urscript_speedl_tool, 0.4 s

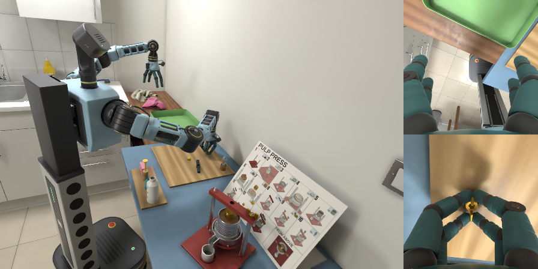R 100 678 1150, 0 100 0, -81 -1 -59, 0, tips 19 -4 130, 19 10 131, -19 8 130, -19 -7 130. L -274 376 1426, 0 100 0, 75 0 -66, 112, tips 19 66 131, 19 -66 131, -19 -66 131, -19 66 131. Base. Camera 1508, 4 45 89, 100 -10 0

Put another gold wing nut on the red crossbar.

speedl(in_tool([0.157, 0.117, -0.119, 0.00, 0.00, 0.34]), a=5) # right
rq_move(255) # right
set_thumb([0.000, 0.000, 0.000]) # right
set_index([0.000, 0.000, 0.000]) # right
set_middle([0.000, 0.000, 0.000]) # right
set_ring([0.000, 0.000, 0.000]) # right
speedl(in_tool([0.001, -0.001, 0.000, 0.00, 0.00, 0.00]), a=5) # left
rq_move(0) # left
set_thumb([0.000, 0.000, 0.000]) # left
set_index([0.000, 0.000, 0.000]) # left
set_middle([0.000, 0.000, 0.000]) # left
set_ring([0.000, 0.000, 0.000]) # left
set_base([0.000, 0.000, 0.000])
